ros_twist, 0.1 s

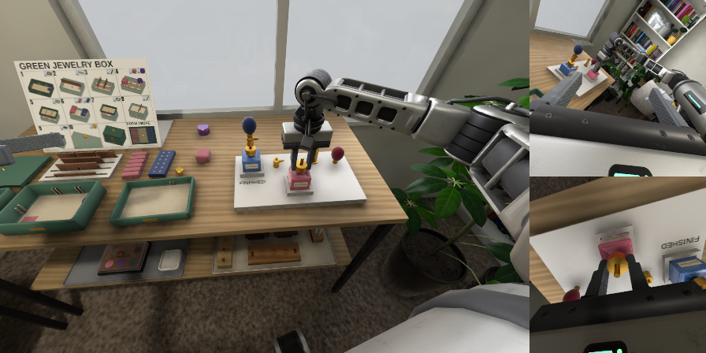R 477 -261 866, -1 0 -100, 27 96 0, 30. L 423 190 1085, 6 -100 -7, -90 -9 42, 110. Camera 116 -27 1254, 65 -23 -72, -34 -94 0

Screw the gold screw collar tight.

right_twist: {linear: {x: 0.001, y: 0.004, z: -0.001}, angular: {x: -0.03, y: 0.04, z: -2.06}}
right_gripper: {position: 0.025}
left_twist: {linear: {x: 0.000, y: 0.000, z: 0.000}, angular: {x: 0.00, y: 0.00, z: 0.00}}
left_gripper: {position: 0.110}
